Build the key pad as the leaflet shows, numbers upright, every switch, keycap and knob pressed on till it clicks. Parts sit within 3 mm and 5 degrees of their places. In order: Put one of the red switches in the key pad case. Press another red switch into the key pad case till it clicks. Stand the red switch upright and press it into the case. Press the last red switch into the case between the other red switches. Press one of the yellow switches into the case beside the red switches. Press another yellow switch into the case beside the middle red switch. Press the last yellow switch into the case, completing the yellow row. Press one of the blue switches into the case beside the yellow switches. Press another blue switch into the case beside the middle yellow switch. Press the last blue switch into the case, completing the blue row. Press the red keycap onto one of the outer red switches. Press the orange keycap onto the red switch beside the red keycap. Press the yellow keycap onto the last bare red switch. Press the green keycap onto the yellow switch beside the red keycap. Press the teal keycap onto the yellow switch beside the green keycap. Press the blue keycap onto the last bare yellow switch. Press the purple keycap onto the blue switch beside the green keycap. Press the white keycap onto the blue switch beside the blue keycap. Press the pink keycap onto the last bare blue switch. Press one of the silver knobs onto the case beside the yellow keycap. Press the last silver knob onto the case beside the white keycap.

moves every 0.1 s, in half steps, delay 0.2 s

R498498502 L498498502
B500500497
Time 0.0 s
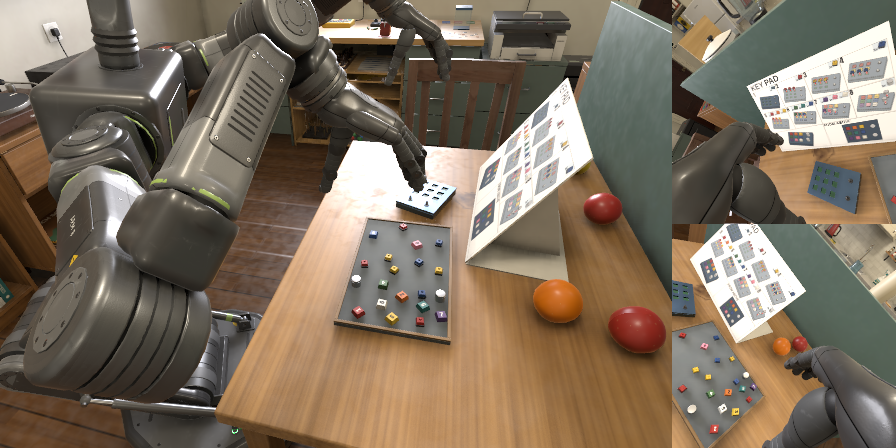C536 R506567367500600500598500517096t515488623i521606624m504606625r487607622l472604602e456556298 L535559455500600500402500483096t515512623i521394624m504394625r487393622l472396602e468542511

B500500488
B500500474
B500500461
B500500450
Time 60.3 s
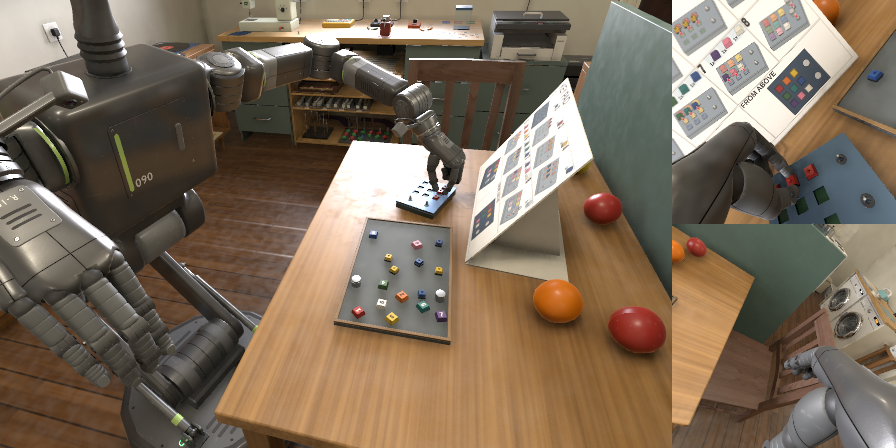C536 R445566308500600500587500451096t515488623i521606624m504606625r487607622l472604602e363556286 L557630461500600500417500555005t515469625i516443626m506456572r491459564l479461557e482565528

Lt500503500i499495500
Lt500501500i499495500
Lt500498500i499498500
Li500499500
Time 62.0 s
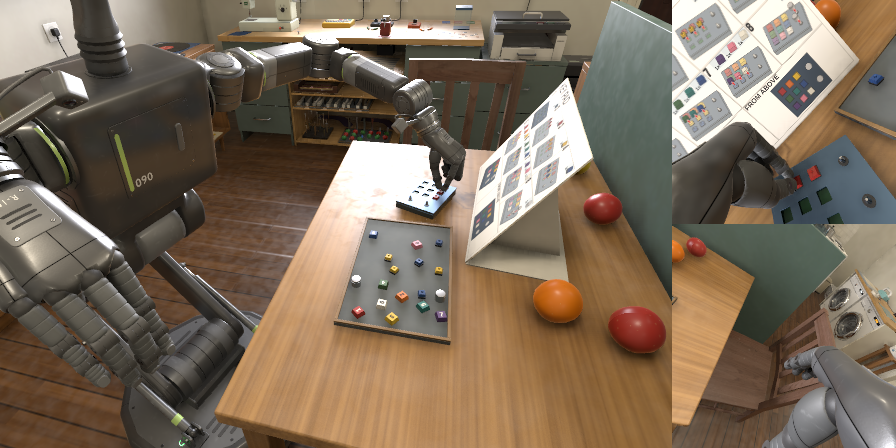C536 R445566308500600500587500451096t515488623i521606624m504606625r487607622l472604602e363556286 L557628461500600500417500555000t515460625i516447626m506456575r490460566l479461559e481565528

L498522504m500501498r500500498l500500499
hold
Lt501497499m500500499
L500520502
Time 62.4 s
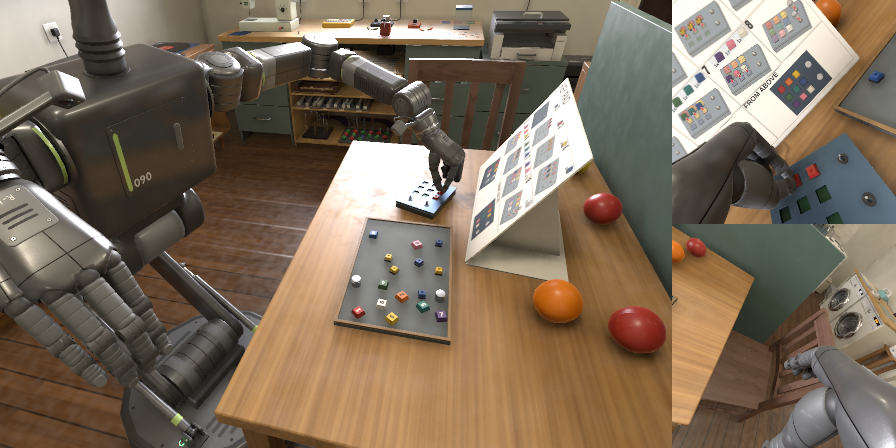C536 R445566308500600500587500451096t515488623i521606624m504606625r487607622l472604602e363556286 L557629461501600499417501555000t514459625i516448626m506457572r490460564l478461558e481565528

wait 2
L498500500t500498500i500501500
L496482494502500502500t500499500i500499500
L489464483t500501500
L477452464500498500500t500503500i500499500
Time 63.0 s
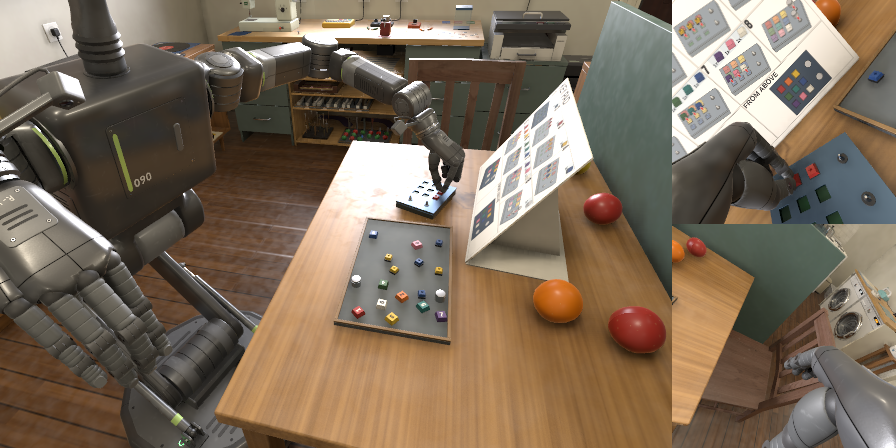C536 R445567308500600500587500451096t515488623i521606624m504606625r487607622l472604602e363556286 L557628461500600500417500555000t514459624i516447626m506456572r490460564l478461558e481565528

L455458435500494500500t501507500i499491501m500500501r500500501l500500501
L435476408500492500500t501511500i498485501m500500502r500500502e523498482
L424488389500492500500i498484501
L422492383500492500500l501500501
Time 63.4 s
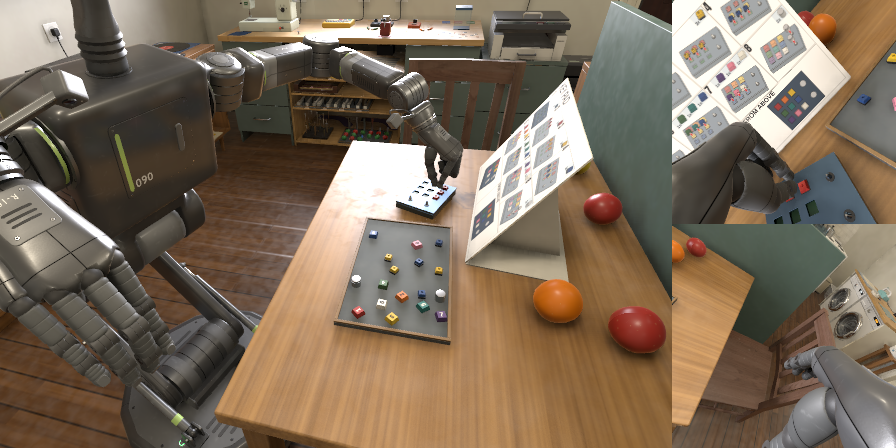C536 R445566308500600500587500451096t515488623i521606624m504606625r487607622l472604602e363556286 L550621450500600500415500553000t515465625i516444627m506456573r490460565l478461558e483565527

L419498381500492500500i500497499m500500501
L419500381500490500500
L419502381500490500500i500501499
L422506385500492500500e567526397
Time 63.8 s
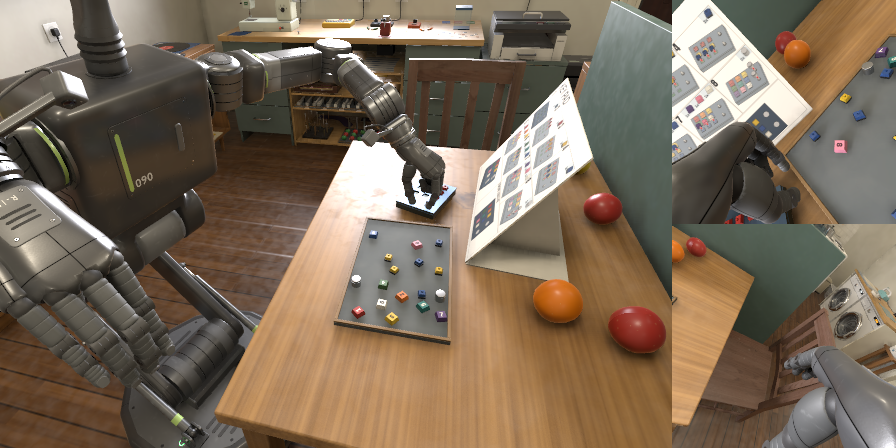C536 R445566308500600500587500451096t515488623i521606624m504606625r487607622l472604602e363556286 L535621428500600500412500548011t515471625i515435626m506456574r490460566l479461559e493568517

L427516397500492500500
L438524412500494500500
L460530445500494500500
L480534471
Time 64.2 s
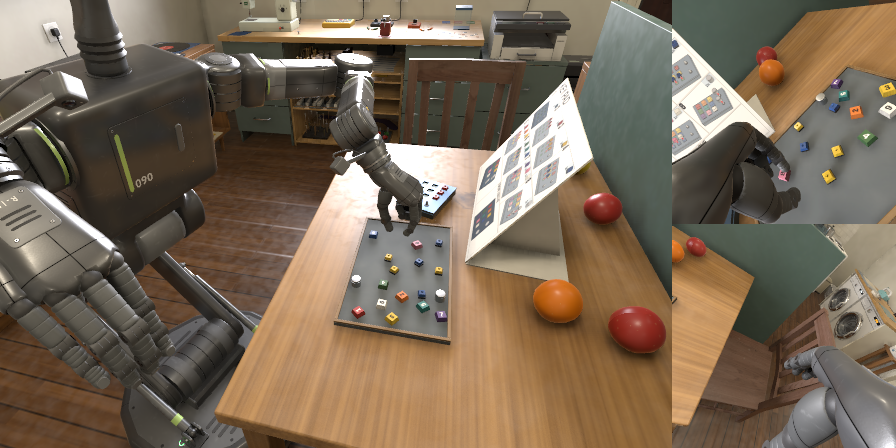C536 R446567307500600500587500451096t515488623i521606624m504606625r487607622l472604602e363556286 L521623408500600500410500543011t515472625i515435625m506456574r490460566l479461559e504573498

L494524494
hold
hold
hold
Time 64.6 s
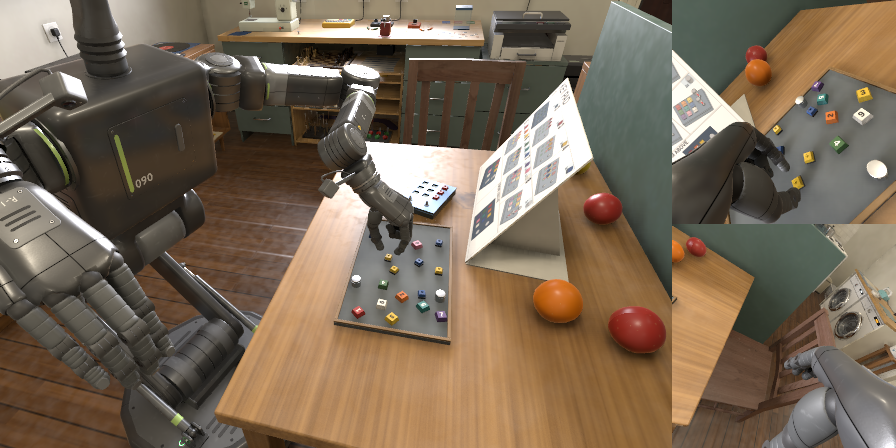C536 R445567308500600500587500451096t515488623i521606624m504606625r487607622l472604602e363556286 L519628404500600500409500542011t515472625i515435625m506456574r490460566l479461559e506577494

hold
hold
hold
L500498504
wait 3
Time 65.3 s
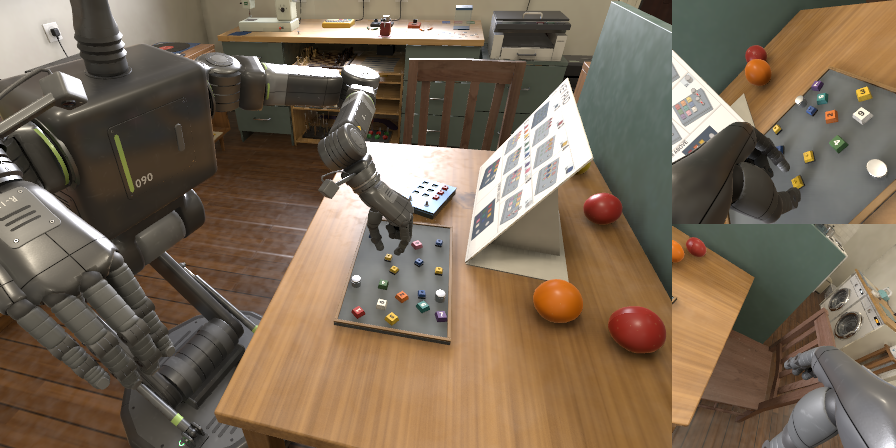C536 R445567307500600500587500451096t515488623i521606624m504606625r487607622l472604602e363556286 L519628404500600500409500542011t515472625i515435625m506456574r490460566l479461559e505577494

L500506502
L500514502
L498522502
L498520500t500497500i500502500
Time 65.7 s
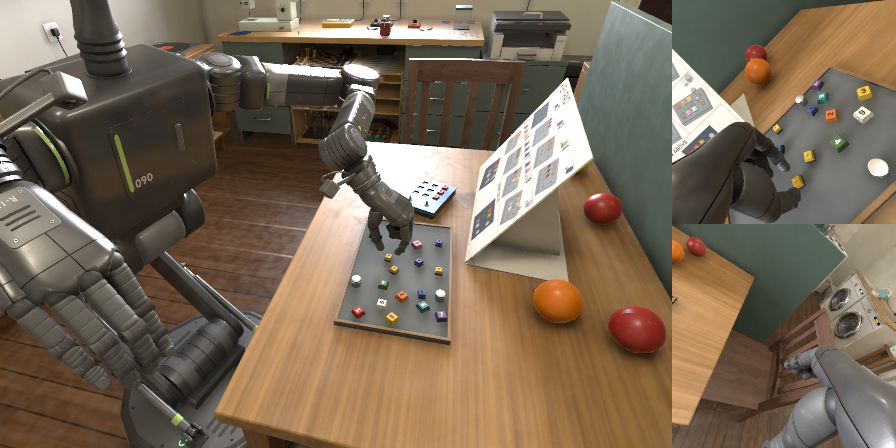C536 R445567307500600500587500451096t515488623i521606624m504606625r487607622l472604602e363556286 L519630404500600500409500542011t515472625i515435625m506456574r490460566l479461559e505577494

L498514502t500494500i500504500
Li500505500
Lt500495500i501505500
Lt500495500i501505500
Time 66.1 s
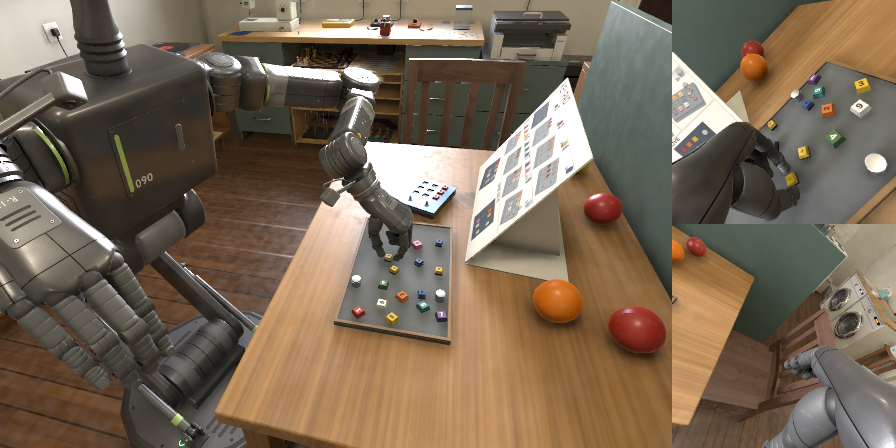C536 R446567307500600500587500451096t515488623i521606624m504606625r487607622l472604602e363556286 L519633404500600500409500542005t515467625i515439625m506456574r490460566l479461559e505579494

Lt500495500i500501500
Lt500498499i500502499m500500499
Lm500500498r500500499l500500499
L500498500r500500498
L500496500
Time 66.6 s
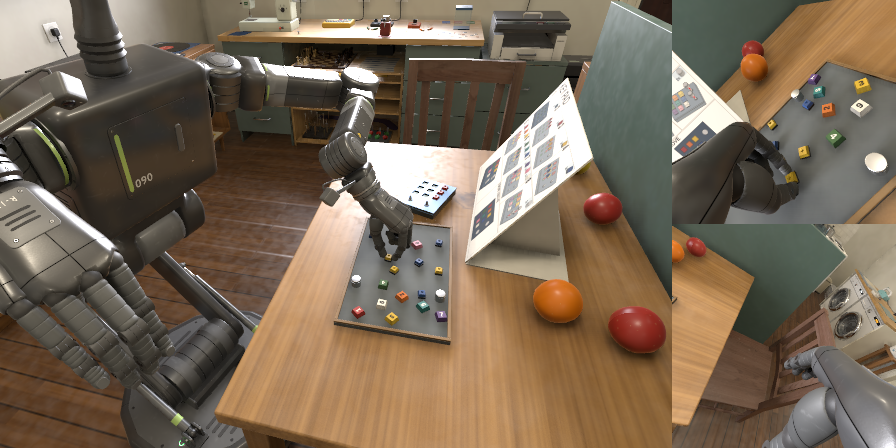C536 R445567307500600500587500451096t515488623i521606624m504606625r487607622l472604602e363556286 L519633404500600500409500542002t515465625i516440626m506456574r490460566l479461559e505579494

L500490500
L500476504500498500500
L503464512500490500500
L517460537500474500500e497476518
